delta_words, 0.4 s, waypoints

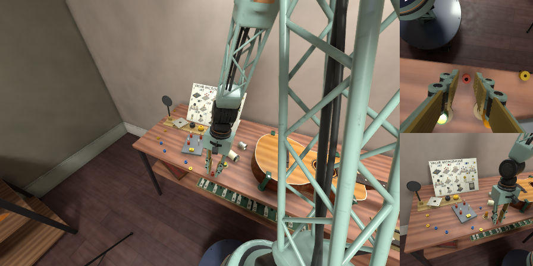R 70 613 387, -6 99 -13, -90 0 44, 32. Base. Head -5 42. Camera 653, 0 67 74, 100 0 0

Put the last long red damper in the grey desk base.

R down 6 tipaway 0 B500500500
